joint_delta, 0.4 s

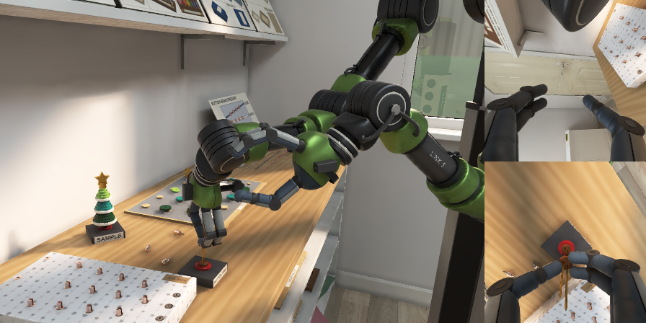R joints -43 43 48 -41 -99 -82, 579 138 879, 1 -3 -100, -51 86 -3, 8, tips 0 -12 128, 12 13 131, -12 13 131. L joints 15 -16 144 0 -85 0, 507 338 1092, 96 26 -13, -13 -3 -99, 53, tips 0 35 145, 12 -35 146, -12 -35 146. Torso joints 641. Base. Camera 512 907 1265, -1 -96 -26, -100 0 4

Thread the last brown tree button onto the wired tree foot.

R499506453502533530492t500504498i500497499m500497498 L500500500500500500501t500500500i500500500m500500500 B500500500
